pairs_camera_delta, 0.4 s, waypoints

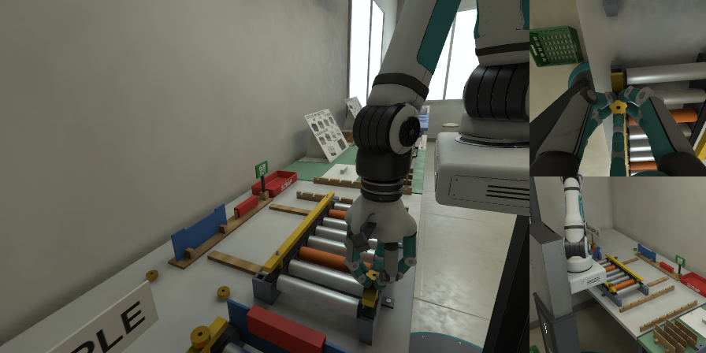R 192 170 454, 7 95 31, 0 -31 95, 21, tips 0 -17 146, 17 -8 147, 13 14 147, -10 16 146, -17 -4 146. Base. Camera 421, -8 -95 -31

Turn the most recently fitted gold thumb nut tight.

position x=-1 y=-1 z=+0 rotation rx=+0.1 ry=+0.5 rz=+0.1 grip=-13 thumb thumb_x=+0 thumb_y=-1 thumb_z=+0 index index_x=+1 index_y=+0 index_z=+0 middle middle_x=+1 middle_y=+0 middle_z=+0 ring ring_x=+0 ring_y=+1 ring_z=+0 little little_x=-1 little_y=+0 little_z=+0 | base forward=+0 left=+0 turn_left=+0.0
